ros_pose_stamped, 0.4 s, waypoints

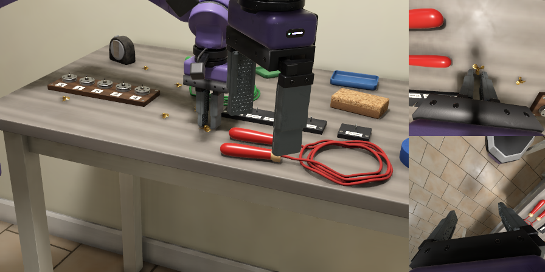R 392 -441 1026, 0 0 -100, 0 100 0, 94. L 528 11 816, 0 0 -100, -65 76 0, 18. Base. Camera 131 -902 1262, 35 83 -44, 92 -38 2
right_pose: {position: {x: 0.3919, y: -0.4411, z: 1.0259}, orientation: {x: 0.000, y: -1.000, z: 0.000, w: 0.000}}
right_gripper: {position: 0.0940}
left_pose: {position: {x: 0.5279, y: 0.0114, z: 0.8157}, orientation: {x: -0.345, y: 0.939, z: 0.001, w: 0.002}}
left_gripper: {position: 0.0178}
base: {forward: 0.0000, left: 0.0000, turn_left: 0.000}

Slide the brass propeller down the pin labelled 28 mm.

right_pose: {position: {x: 0.3917, y: -0.4412, z: 1.0260}, orientation: {x: 0.000, y: -1.000, z: 0.000, w: 0.000}}
left_pose: {position: {x: 0.5278, y: 0.0111, z: 0.8129}, orientation: {x: -0.343, y: 0.939, z: 0.001, w: 0.001}}
base: {forward: -0.0002, left: 0.0000, turn_left: 0.000}
